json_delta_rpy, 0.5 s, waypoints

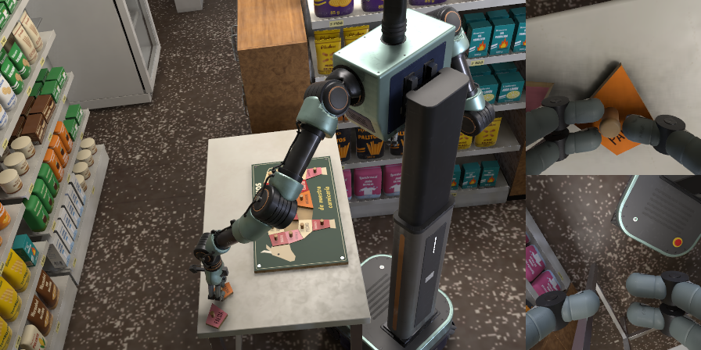R 217 -236 899, -4 4 -100, -51 86 6, 18, tips 0 -18 129, 12 17 131, -12 17 130. L 189 645 838, 0 0 -100, 62 -79 0, 13, tips 0 15 129, 12 -14 130, -12 -16 131. Base. Camera -803 1048 2375, 60 -39 -70, -64 -76 -12

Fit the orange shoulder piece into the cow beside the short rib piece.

{"right": {"position": {"x": 0.2, "y": -0.1, "z": -0.1}, "rotation": {"roll": 0.1, "pitch": 0.1, "yaw": 0.0}, "thumb": {"thumb_x": 0.0, "thumb_y": -0.2, "thumb_z": 0.1}, "index": {"index_x": 0.0, "index_y": 0.0, "index_z": -0.6}, "middle": {"middle_x": 0.0, "middle_y": 0.6, "middle_z": -0.1}}, "left": {"position": {"x": -0.4, "y": -0.2, "z": -3.8}, "rotation": {"roll": 0.1, "pitch": 0.0, "yaw": 0.0}, "grip": 0.03, "thumb": {"thumb_x": 0.0, "thumb_y": -3.8, "thumb_z": -0.1}, "index": {"index_x": 0.0, "index_y": 5.1, "index_z": -0.2}, "middle": {"middle_x": 0.0, "middle_y": 5.6, "middle_z": -0.4}}}
